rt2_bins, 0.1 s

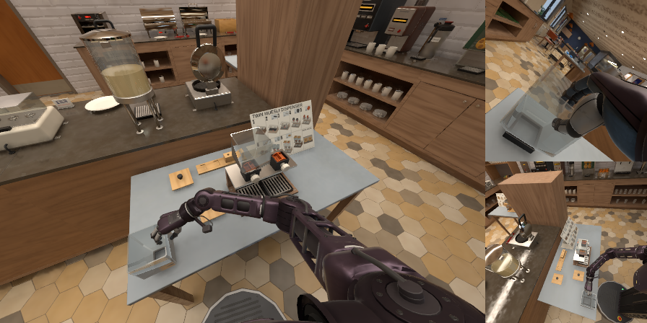R 378 178 148, -8 41 -91, -17 89 42, 23, tips 13 22 104, 20 57 105, 5 57 105, -8 34 55, -18 33 50. Base. Head -14 46. Camera 129 -21 713, 68 -17 -72, -25 -97 0

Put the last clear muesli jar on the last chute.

0 128 128 128 128 128 128 205 128 128 128 128 128 128 128 128 128 128 128 128 128 128 128 128 128 128 128 128
